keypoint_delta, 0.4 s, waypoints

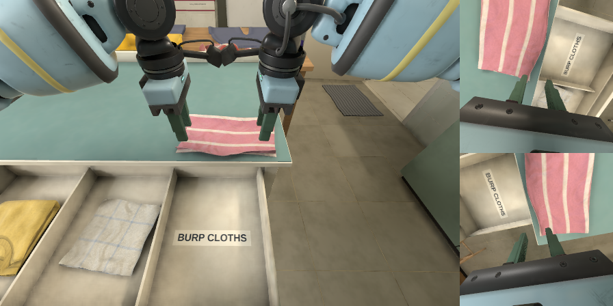R 70 255 301, -6 100 -1, 0 1 100, 37. L -97 258 302, 6 100 0, -1 0 -100, 37. Base. Head 0 48. Camera 1149, 0 74 67, 100 0 0

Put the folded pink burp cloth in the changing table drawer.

R509535624500501500500501500 L513535631497501500496500500 B500500500
